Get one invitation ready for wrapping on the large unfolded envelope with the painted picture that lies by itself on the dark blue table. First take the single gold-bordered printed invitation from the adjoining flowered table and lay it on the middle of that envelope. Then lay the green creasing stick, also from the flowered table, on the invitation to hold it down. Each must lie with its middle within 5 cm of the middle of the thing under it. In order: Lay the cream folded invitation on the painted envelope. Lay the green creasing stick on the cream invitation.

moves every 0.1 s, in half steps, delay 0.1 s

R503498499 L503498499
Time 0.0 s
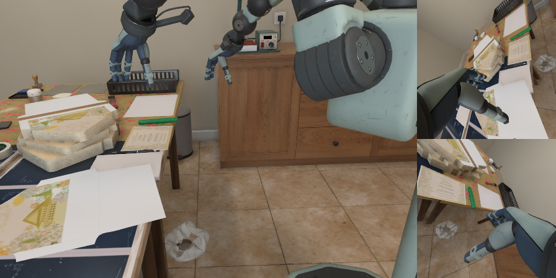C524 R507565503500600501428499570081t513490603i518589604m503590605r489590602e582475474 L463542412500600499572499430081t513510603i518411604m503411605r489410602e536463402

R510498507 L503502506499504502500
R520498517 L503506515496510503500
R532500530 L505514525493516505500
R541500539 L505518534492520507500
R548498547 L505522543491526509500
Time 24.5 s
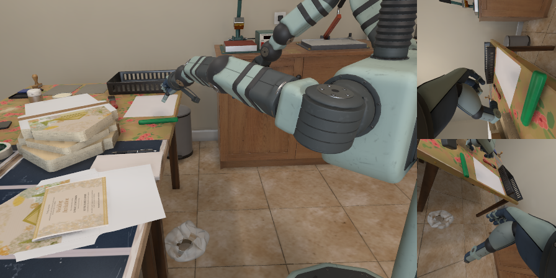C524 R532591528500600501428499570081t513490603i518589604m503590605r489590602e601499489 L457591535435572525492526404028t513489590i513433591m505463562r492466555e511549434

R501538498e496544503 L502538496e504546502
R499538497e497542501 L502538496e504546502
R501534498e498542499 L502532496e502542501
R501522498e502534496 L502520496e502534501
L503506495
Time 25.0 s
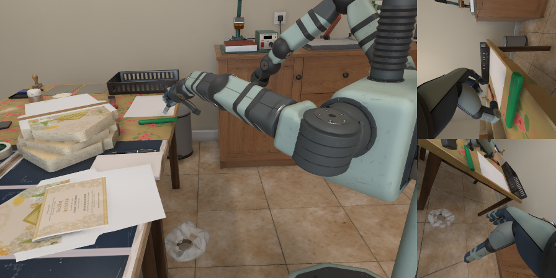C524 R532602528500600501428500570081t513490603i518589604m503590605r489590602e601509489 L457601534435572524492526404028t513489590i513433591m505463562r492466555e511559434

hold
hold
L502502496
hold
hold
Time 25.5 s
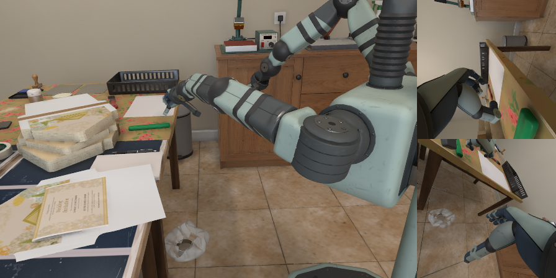C524 R532602528500600501428499570081t513490603i518589604m503590605r489590602e601509488 L457601534435572524492526404028t513489590i513433591m505463562r492466555e511559434

hold
L492500485496496500500
L483502473491492500500
L475502462487488500500
L469502455482486500500
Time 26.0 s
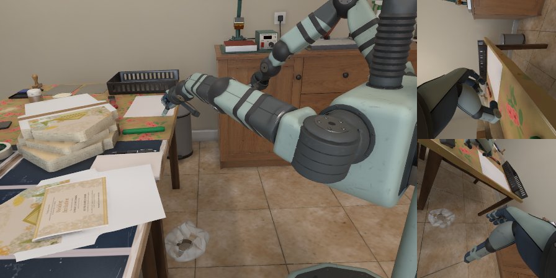C524 R532602528500600501428499570081t513490603i518589604m503590605r489590602e601509488 L454602530434573516497520402028t513489590i513433591m505463562r492466555e511558433

L466504453480486499500
L466506453480486499500
L471506456482486500500
L479502462487488500500
L485502472491492500500
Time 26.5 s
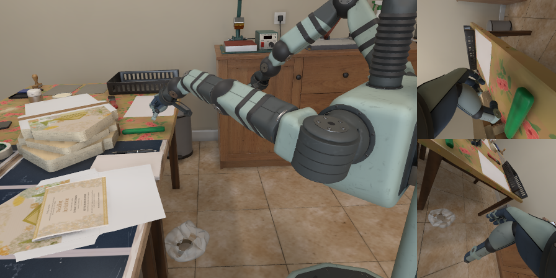C524 R532602528500600501428499570081t513490603i518589604m503590605r489590602e601509488 L445603519434575496510503401028t513489590i513433591m505463562r492466555e515562436

L489500478493494501500
hold
hold
hold
hold
L490508479e481484488
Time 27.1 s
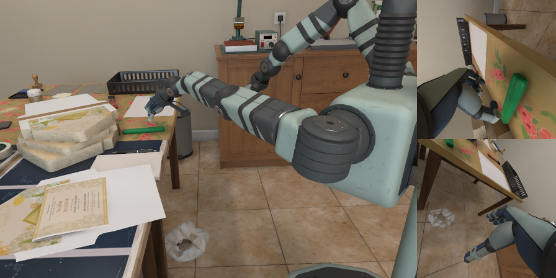C524 R532602528500600501428499570081t513490603i518589604m503590605r489590602e601509488 L443604516434574492513500401028t513489590i513433591m505463562r492466555e515564437

L488510471e462460473
L491508466500502500500e449448460
L492512464500504500500e451458456
L491524470500504500500e467484472
L496532482e484508487
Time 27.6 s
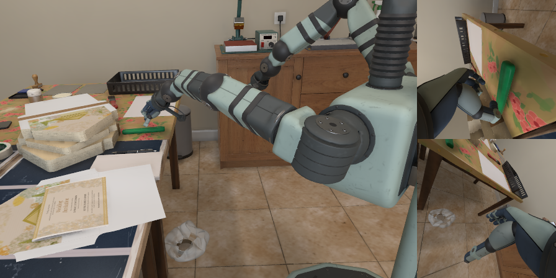C524 R532602528500600501428499570081t513490603i518589604m503590605r489590602e601509488 L440607509433574493511500401028t513489590i513433591m505463562r492466555e504553427

L500530491
L500520496
L502508496
hold
hold
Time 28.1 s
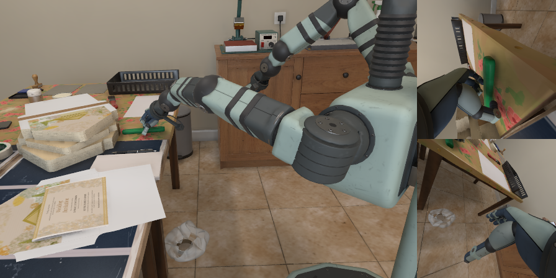C524 R532602528500600501428499570081t513490603i518589604m503590605r489590602e601509488 L439613508433574493510500401028t513489590i513433591m505463562r492466555e503555427

hold
hold
L502500496
L501500494
hold
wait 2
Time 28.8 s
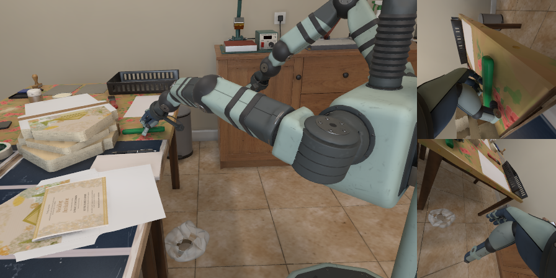C524 R532602528500600501428499570081t513490603i518589604m503590605r489590602e601509488 L439613508433574493510500401028t513489591i513433591m505463562r492466555e503555426

Lt500497500i500503500
Lt501495500i501505500
hold
Lt501496500i501505500
Lt500498500i500505500
Li500505500
Lt500499500i500505500
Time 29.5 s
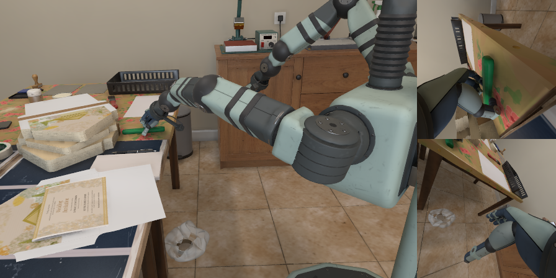C524 R532602528500600501428499570081t513490603i518589604m503590605r489590602e601509488 L439613508433574493510500401018t514483591i514441591m505463562r492466555e503555426

Lt500497500i500505500
Lt501496500i501505500
Lt501496500i501505500
Lt500499499i500501499
Lt500497499i501503498m500500498r500500499
Lt500495498i501505497m500500497r500500497
hold
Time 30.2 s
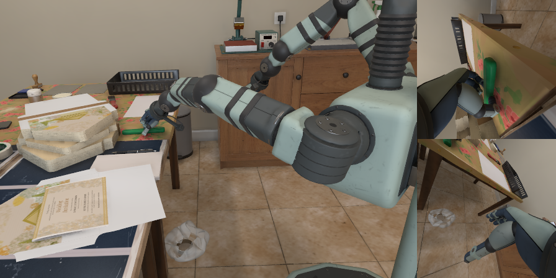C524 R532602528500600501428499570081t513490603i518589604m503590605r489590602e601509488 L439613508433574493510500401013t514480591i515445591m505463561r492466555e503555426

Lt500495498i501507497m500500497
Lr500500498
L502492496i501507498m500500497r500500498
L502482496r500500498
L501466498
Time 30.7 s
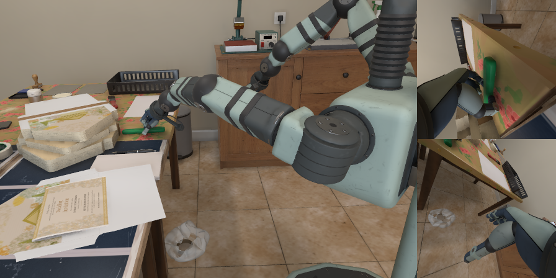C524 R532602528500600501428499570081t513490603i518589604m503590605r489590602e601509488 L439612508433574493510500401012t514479591i515445592m505463557r492466551e503554426

L501448498m500500498r500500498
L504438497
L504434497
L504450497m500500498r500499498
L502474496
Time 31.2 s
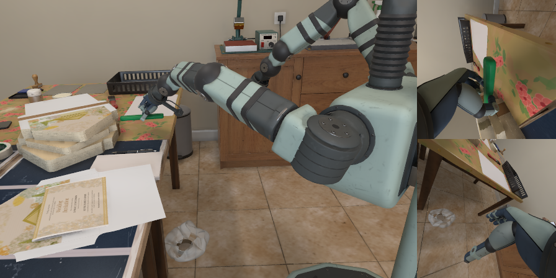C524 R532602528500600501428499570081t513490603i518589604m503590605r489590602e601509488 L439597508433574493511500401012t514479591i515445592m505463554r492466549e505547426

hold
hold
Lm500499499r500499499
L502496483500502500500
L502492461
L502484436500504500500
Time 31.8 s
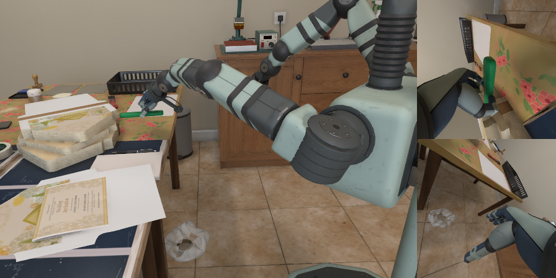C524 R532602528500600501428499570081t513490603i518589604m503590605r489590602e601509488 L439596506433574493510500400013t514479591i515445592m505462553r492464547e502543421

L503480416500506500500
L505478403500508500500
L504480396500508500500e461458392
L505480395500508500500e468470389
L505480395500508500500
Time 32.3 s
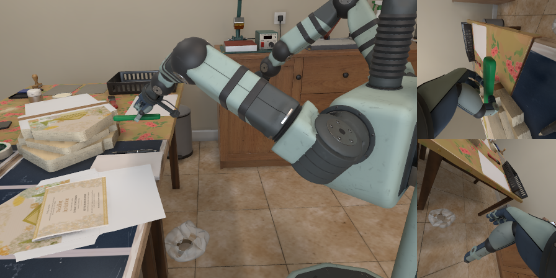C524 R532602528500600501428499570081t513490603i518589604m503590605r489590602e601509489 L440591479433574498503500400013t514479591i515445592m505462552r492464547e492529393

L503480394498508499500
L502480393498508499500
L496486394498506499500
L486494396500506500500
L475504397500506500500e496534399
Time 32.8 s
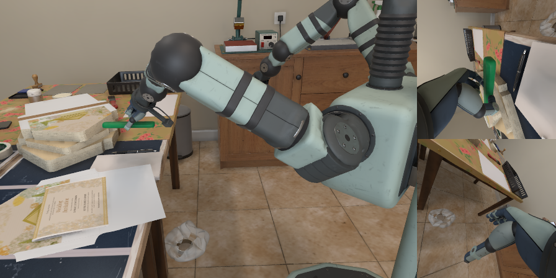C524 R532602528500600501428499570081t513490603i518589604m503590605r489590602e601509488 L440587454433574502497500400013t514479591i515445592m505462552r492464547e491527362

L465514398498506499500e497546406
L459518400498506499500
L459516402
L459516402500504500500
L460518403497506501500
